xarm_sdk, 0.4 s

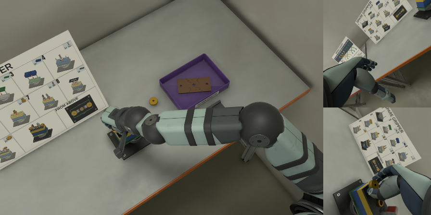R 630 -22 132, 4 -2 -100, 100 7 4, 24, tips 13 21 104, 18 56 106, 3 58 105, -11 52 102. L 438 353 171, 0 0 -100, -100 0 0, 81, tips 13 10 103, 18 -89 104, 3 -89 105, -11 -90 102. Base. Camera 242 156 1039, 32 -31 -89, -76 -65 -5
right.set_servo_cartesian([629.5, -21.6, 132.4, 177.8, 1.2, 93.8])
right.set_gripper_position(248)
right.move_thumb(12.6, 20.9, 104.0)
right.move_index(17.7, 56.4, 105.6)
right.move_middle(3.5, 57.6, 105.0)
right.move_ring(-10.6, 51.6, 102.2)
left.set_servo_cartesian([438.3, 353.5, 171.4, 179.9, -0.1, -90.0])
left.set_gripper_position(850)
left.move_thumb(12.6, 10.3, 103.3)
left.move_index(17.7, -89.0, 104.3)
left.move_middle(3.4, -89.5, 105.3)
left.move_ring(-10.5, -90.1, 102.1)
base.move(0.0, 0.0, 0.0)

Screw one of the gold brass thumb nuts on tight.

right.set_servo_cartesian([629.4, -22.5, 131.7, 177.8, 1.3, 94.0])
right.set_gripper_position(288)
right.move_thumb(12.7, 18.8, 104.2)
right.move_index(17.9, 58.4, 105.7)
right.move_middle(3.4, 59.7, 105.2)
right.move_ring(-10.6, 53.6, 102.2)
left.set_servo_cartesian([438.1, 353.0, 171.7, 179.9, -0.1, -90.0])
